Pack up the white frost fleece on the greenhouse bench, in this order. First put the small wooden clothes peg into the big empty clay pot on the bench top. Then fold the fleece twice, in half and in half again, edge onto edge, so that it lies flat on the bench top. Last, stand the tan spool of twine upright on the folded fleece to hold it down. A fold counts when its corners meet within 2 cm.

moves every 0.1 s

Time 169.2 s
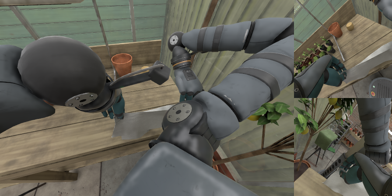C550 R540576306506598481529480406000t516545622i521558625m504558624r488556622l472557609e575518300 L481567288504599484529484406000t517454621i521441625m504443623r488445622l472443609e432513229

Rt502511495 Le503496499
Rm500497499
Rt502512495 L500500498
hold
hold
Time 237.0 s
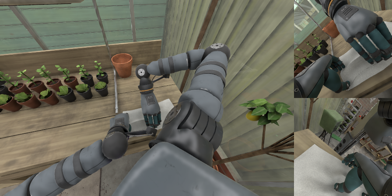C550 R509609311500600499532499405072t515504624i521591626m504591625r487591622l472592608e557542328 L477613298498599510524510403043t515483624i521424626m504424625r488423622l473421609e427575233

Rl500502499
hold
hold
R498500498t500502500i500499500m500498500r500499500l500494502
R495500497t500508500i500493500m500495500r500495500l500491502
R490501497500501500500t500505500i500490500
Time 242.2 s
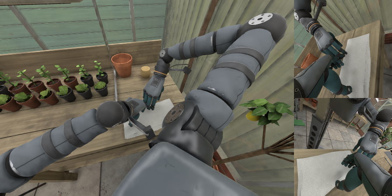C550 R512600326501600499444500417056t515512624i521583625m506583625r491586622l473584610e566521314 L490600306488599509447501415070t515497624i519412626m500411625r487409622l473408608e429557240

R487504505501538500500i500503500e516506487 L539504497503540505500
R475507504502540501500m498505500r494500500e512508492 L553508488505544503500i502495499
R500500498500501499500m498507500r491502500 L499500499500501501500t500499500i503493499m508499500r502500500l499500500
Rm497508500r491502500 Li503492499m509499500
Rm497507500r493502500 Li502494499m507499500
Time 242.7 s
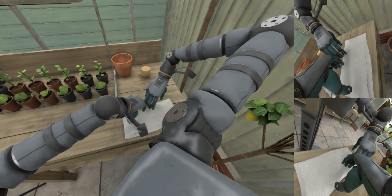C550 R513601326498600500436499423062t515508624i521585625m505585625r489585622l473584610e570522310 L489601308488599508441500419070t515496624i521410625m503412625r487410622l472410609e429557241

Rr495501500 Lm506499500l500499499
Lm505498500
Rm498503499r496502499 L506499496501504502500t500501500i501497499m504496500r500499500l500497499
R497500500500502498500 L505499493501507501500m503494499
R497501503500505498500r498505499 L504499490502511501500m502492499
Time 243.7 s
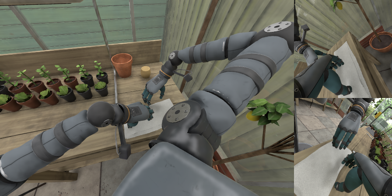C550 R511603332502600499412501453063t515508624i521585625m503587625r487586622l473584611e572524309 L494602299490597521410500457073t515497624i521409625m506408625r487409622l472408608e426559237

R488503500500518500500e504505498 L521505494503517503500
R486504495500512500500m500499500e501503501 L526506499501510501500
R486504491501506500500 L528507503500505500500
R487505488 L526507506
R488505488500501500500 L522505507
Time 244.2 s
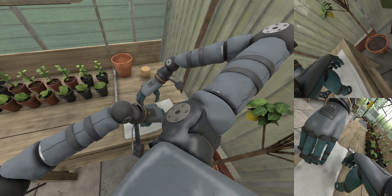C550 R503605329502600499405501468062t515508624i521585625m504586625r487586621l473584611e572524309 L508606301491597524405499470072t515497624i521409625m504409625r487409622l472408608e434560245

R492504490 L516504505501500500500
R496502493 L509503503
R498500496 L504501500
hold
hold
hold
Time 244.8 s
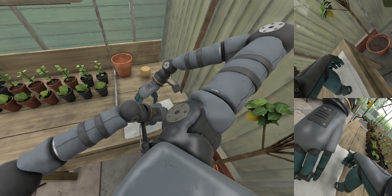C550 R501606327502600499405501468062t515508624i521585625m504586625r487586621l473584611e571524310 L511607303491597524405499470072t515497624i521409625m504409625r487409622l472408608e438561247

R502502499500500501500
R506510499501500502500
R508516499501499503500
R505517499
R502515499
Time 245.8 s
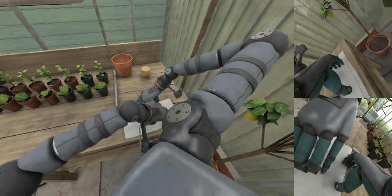C550 R503614328499600500405499468063t516508624i521586625m504586625r487585621l473584611e572528312 L511607303491597524405499470072t515497624i521409625m504409625r487409622l472408608e438561248

R501502499t500517499i500491500m500495500
Rt500523498i500488500m500494500
R500502498t501521497i500489499m500493499r500497500l500498499
Ri500489499m500493500r500495500l500495499
R501501498t500505500m500494500r500492500l500492500
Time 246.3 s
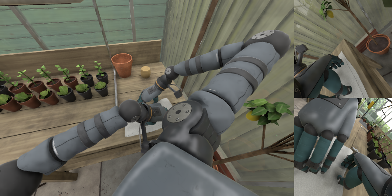C550 R503614327498600500405498467031t516531622i521576625m504578624r487578621l473579609e572528312 L511607303491597524405499470072t515497624i521409625m504409625r487409622l472408608e438561247

Rt499498501i500494500m500495500r500492500l500493500
R501502498l500495500
Rt499494501i500499500m500499500r500499500l500499500
Rt499490502i500502501m500501501r500504500l500503500
Rt499489502i500504501m500502501r500505500l500505500
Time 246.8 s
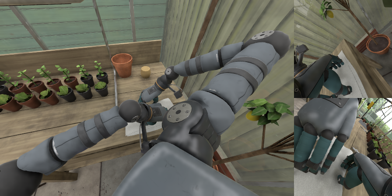C550 R503614327498600500405498468029t516528623i521571625m504573625r487572621l472573609e572528312 L511607303491597524405499470072t515497624i521409625m504409625r487409622l472408608e438561247

R502502499t499489502r500504500
Rt500489501i501504500l500503500
Rt500488501i501504500
Rt500488501i501504500
Rt500488501m500501500
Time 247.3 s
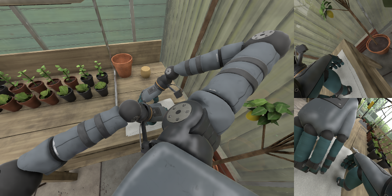C550 R503614328498600500405499467039t515521624i521575625m504575625r487575621l472578609e572528312 L511607303491597524405499470072t515497624i521409625m504409625r487409622l472408608e438561248

Ri500503500
Rt500496501i500501500m500499500r500497500l500497500
Rt500507500i499496500m500497500r500494500l500494500
Rt501515498i499492499m500495499
R501502498t501520496i499489499m500495499
Rt501518495i500490498m500494498r500497500l500497500
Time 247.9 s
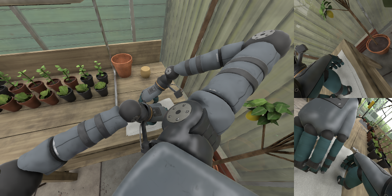C550 R504614328499600500405499467025t516530623i520570625m504571625r487570621l472572609e572528312 L511607303491597524405499470072t515497624i521409625m504409625r487409622l472408608e438561247

Rt501512497i500492499m500495499r500496500l500496500
Rt500507499i500493499m500495500r500495500l500495500
R501501498t500503500l500496500
Rt500500501m500497500r500496500l500495500
R501502499t500497501i500498500m500498500r500496500l500495500
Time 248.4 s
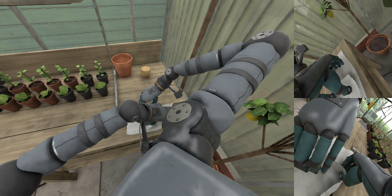C550 R503614327498600500405498467007t516541620i520563624m504564624r487564621l472566609e572528312 L511607303491597524405499470072t515497624i521409625m504409625r487409622l472408608e438561247

Rt499494502i500499500
Rt499493502i500501501m500500501
R501503499r500499500
Rt500494502m500501501r500501500l500501500
R502502499t500494502i501501501m500500501r500502500l501503500
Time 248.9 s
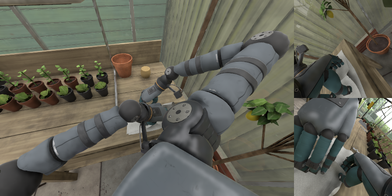C550 R503614328498600500405498467012t515536622i521563624m504563625r487562621l472564609e572529312 L511607303491597524405499470072t515497624i521409625m504409625r487409622l472408608e438561248

Rt500498501r500499500l501499500
Rt501506498i500497499m500498499
Rt501513496i500493498m500496498r500497500
Rt501514496
hold
Ri499494499m500498500r500499500l500499500
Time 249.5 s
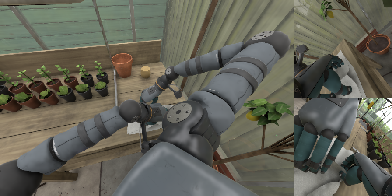C550 R503614328498600500405498468001t516544621i521561624m504560623r488559621l473562609e572529312 L511607303491597524405499470072t515497624i521409625m504409625r487409622l472408608e438561247

Rt501507497i499493498m500497500r500499500l500498500
Rr500498500
Rt500508497i500492498l500498500
Rm500497499
Rr500499500
Ri500492498r500499500l500499500
Rt500509497
Rm501497499r500499500l500499500
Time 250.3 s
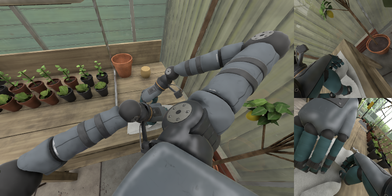C550 R503614328498600500405498468000t517545621i521560625m504559624r488556621l473558609e572529312 L511607303491597524405499470072t515497624i521409625m504409625r487409622l472408608e438561248

Rm501496499
Rt500509496i500491497r500499500l500499500
Rr500499500
Rt500510496
L500500500t500496500i500504500m500504500r500503500l500504501
L500502502502499500500t500495500i500505500m500505500r500504500l500505501
L501504503504498499500t500495500i500505500m500505500l500505501
L501507504504497499500t500495500i500505500m500505500r500504500l500504500
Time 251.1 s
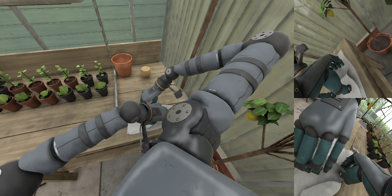C550 R503614328498600500405498468000t517545621i521560625m505558625r488555621l473557609e572529312 L511608304492596527405501468064t515493624i521414625m504414625r487413622l472413609e438562247

Rl500499500 L501509504503498499500t500497500i500502500m500501500r500505500
L501509503t500499500r500500499l500500499
L501509501501500500500t500498500i500502500m500501500r500502500l500500499
L500510500t500490500i500506500m500503500r500501500l500500501
L500510500t500499500i500502500m500502500l500500501
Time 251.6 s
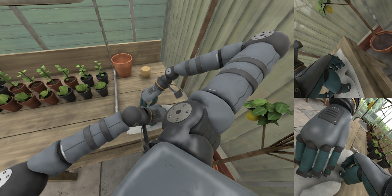C550 R503614328498600500405498468000t517545621i521560625m505558625r488555621l472556609e572529312 L511613306492595530406502467056t515488624i521418625m504416625r487416622l472415609e439565247

L500508500r500502500l500503501
L499507500i500498500r500501500l500501500
L498506499t501504500i500497500
L497505499i500496501
L496504498i501495501
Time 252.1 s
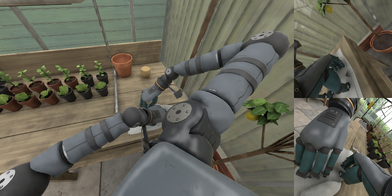C550 R503614328498600500405498468000t517545621i521560625m505558625r488555621l472556609e572529312 L512614307493595530406503467053t514487624i521420625m504417625r487418622l472416610e439566247

L494504498t501504500
L493504498i501496500
L492504497
L492503497
L492504497t502503500i500503500
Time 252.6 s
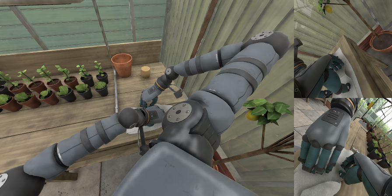C550 R503614328498600500405498468000t517545621i521560625m505558625r488555621l472556609e572529312 L509614306493595530406504467058t514488624i521413625m504417625r487418622l472416610e437566245

hold
L497504498t502503501i500505501
Li501506501
Lt502504501i501507500
Lt502499500i500502500r500502500l500502500
Lt501492499i500503500m500502500r500503500l500503500
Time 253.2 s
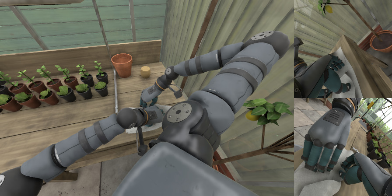C550 R503614328498600500405498468000t517545621i521560625m505558625r488555621l472556609e572529312 L508614306493595530406503467057t514488625i521415625m504417625r487418622l472417610e436566245

Lt501485498i500505500m500504499
Li500506500r500502500l500502500
Lt501493500m500504500r500503500l500503500
Lr500504500l500504500
Lt500502501m500503501r500505500l500504500
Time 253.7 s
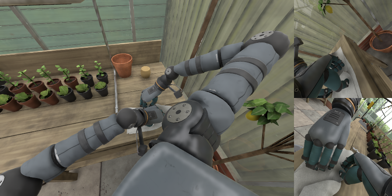C550 R503614328498600500405498468000t517545621i521560625m505558625r488555621l472556609e572529312 L508614306493595530406504467041t515476624i520416625m505423625r488423622l472422610e436566245

Lt500503500l500503500
L500504499r500503500l500503500
L501504499500500501500
L501504499501500501500t500506501i501502500m499498500r500497500l500497500
L501504499t500507501m499496500r500494500l500494500
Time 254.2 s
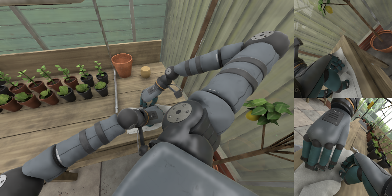C550 R503614328498600500405498468000t517545621i521560625m505558625r488555621l472556609e572529312 L509614306493595531406504467043t515480624i521419625m504423625r488425622l472423610e436566245

L502504499500500502500t500513501i501495500m500490500r500487500l500487500
Lt501508500i501500500m500497500r500495500l500495500
L501504498t501513500i501493500m500494500r500493500l500493499
L502504498500500501500t502507500i501497500m500499500r500500499l501501499
L502504498t502512500i501490500m500494500r500494500l501497500
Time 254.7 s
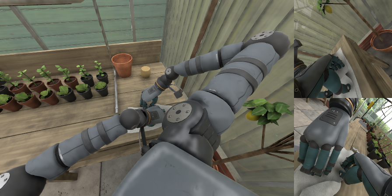C550 R503614328498600500405498468000t517545621i521560625m505558625r488555621l472556609e572529312 L510614306493594532406504467058t514491624i521419625m504416625r487416622l472414609e437566246

L502504498500500501500t502507500i501493501m500499500r500499500l500499500
L502504498t503512499i501486500m500494500r500493500l500496499
L502504498500500501500t503507500i501489500m500498500r500498500
L503504499t503512499i501483499m500493500r500493500l500493498
L503504499500500501500i501487499l499491497
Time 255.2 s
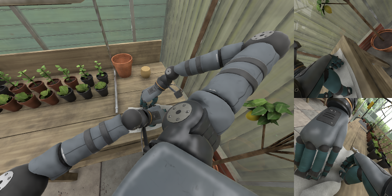C550 R503614328498600500405498468000t517545621i521560625m505558625r488555621l472556609e572529312 L512614306492594533406504467079t514501624i521405626m504409625r487408622l473411609e438566246

Lt504508499i501489498l499493498
L500503498500500501500l499496498
Lt502499501i501498500m500501500r500502500l500501500
Lt502491502i500506502m500502500r500504500l500502501
Lt502486502i500510503m500504500
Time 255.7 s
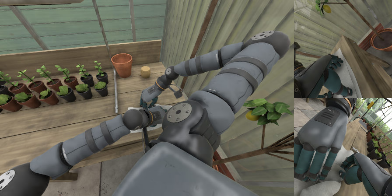C550 R503614328498600500405498468000t517545621i521560625m505558625r488555621l472556609e572529312 L512614306491594533406503467083t513502625i521400625m504408625r487409622l472407608e439566247

Lt502480501i500513502m500504500
Lt502479500i500512502m500504500
Lt503485500i500509501l500501500
L499504498t503493499i500507500m500503500r500504500l500503501
Lt502499499i500507499m500505499r500507500l500506501
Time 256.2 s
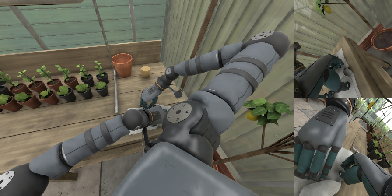C550 R503614328498600500405498468000t517545621i521560625m505558625r488555621l472556609e572529312 L512614306492594533406504467058t513484625i520409626m504413625r487412622l472410609e438566247

Lt502501499r500508500l500507501
Lm500504500r500506500l500507500
Li501505500m500503500r500505500l500505500
Lt502499500i501505500m500503500r500504500
L498504498499499501500t503492500i501509500m500504500l500502500
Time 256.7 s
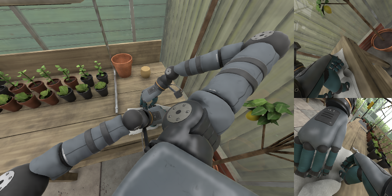C550 R503614328498600500405498468000t517545621i521560625m505558625r488555621l472556609e572529312 L512614306492594533406504467054t513485624i520412625m504419625r487421622l473419609e438567246

L497504498498499501500t503484498i501513500m500506500r500502500
Lt503482497i501514499m500506499r500502500l500502500
L497504498t503484497i501514499m500507499r500504500l500504500
Lt502489498i501513499m500507500r500506500l500506500
L496504498t501492499i501512499m500507500r500507500l500507500
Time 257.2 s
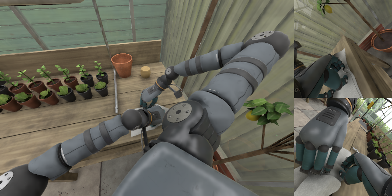C550 R503614328498600500405498468000t517545621i521560625m505558625r488555621l472556609e572529312 L511614306493594532406504466023t516464621i520425625m504429624r488426622l473424609e438567246

Lt501494499i501511499m500506500r500507500l500506500
L496505498t500494499i500510499m500506499r500506500l500506500
Lt500494498i500510499m500506499r500505500l500505500
L496504497t500493498m500506499r500504500l500504500
Lt501492497i501509498m500506499r500504500l500504500
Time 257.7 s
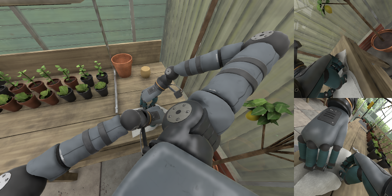C550 R503614328498600500405498468000t517545621i521560625m505558625r488555621l472556609e572529312 L511614306493594533406504466013t515462621i520432624m504434624r487434622l472432609e437567246

L496505498t501492498i501508499
L496505498i501508499m500505499r500503499
L496505497i500507499r500503499l500502500
Lt501491497i500508499m500506499r500504499l500502500
L496505498t501490497i500508498l500502500
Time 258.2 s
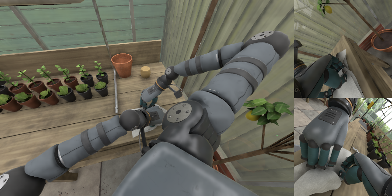C550 R503614328498600500405498468000t517545621i521560625m505558625r488555621l472556609e572529312 L510614306493594533406504467010t515461621i520434625m504437625r487435622l472436609e437567245

L496505498r500504500l500502500
Li500508498m501505498r501504500l500502500
Lt502490496i500508498m501505498r501505500l500502500
hold
Lm500504499r501506498
hold
Li500507499
hold
Lt502490497m500503499l500501500
Li500507498m500504499
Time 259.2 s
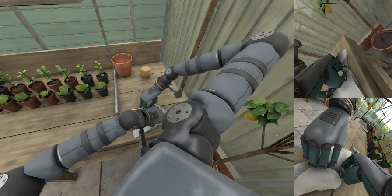C550 R503614328498600500405498467000t517545621i521560625m505558625r488555621l472556609e572529312 L510614306493594533406504467005t515460622i520438624m504441624r488437622l472439609e437567245

Lt502489496
R501499499 L497502497i500507498m500504499l500501500
R501495499 L497496497t501489496m500504499l500501500e501502500
R501485499i499490497 L499486497499500501500t501489496e501499501
R501474499501501498500m500496498r500499500 L501475497500500499500i500506499l500501500e499491502
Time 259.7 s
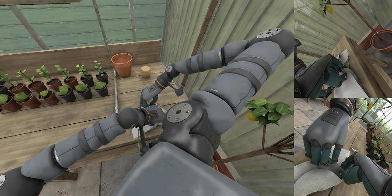C550 R504609327499600500405499468000t517545621i521560625m505558625r488555621l472556609e573527310 L509609305492595531406503467001t517457621i521440624m504442625r488441621l472440609e436566244

R503465499501501496500 L503465498501501497500t500490496l500501500
R505460499502500495500 L505459499502501495500m500504498e497476503
R509458501502500494500m500495499 L510457500503501493500i500507498l500501500e496463503
R514460502502500493500e507497485 L515459502503502491500t500489496m501505498l500501500e500460503
R519466504502500493500e512509488 L519466504503502491500e505467504
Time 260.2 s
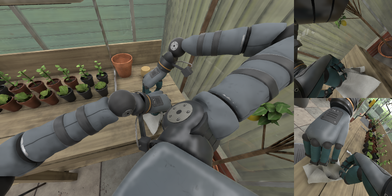C550 R509588329510599504406511468000t517544622i521559625m504557625r488554621l472556609e576520300 L515587306504593536406516469001t517457622i521440625m504442625r488441621l472442609e435551246

R523473506502500493500t500511495i500490497l500499500e511512491 L522473505503501492500l500501500e509474505
R520482505501500495500r500499500e508510495 L519482503503501494500i499508497e509485505
R514489502501500497500e505507498 L513490501502501496500m500506498l500501500e508496503
R507495500t500512495m500495498e502504499 L507496500
L502499499
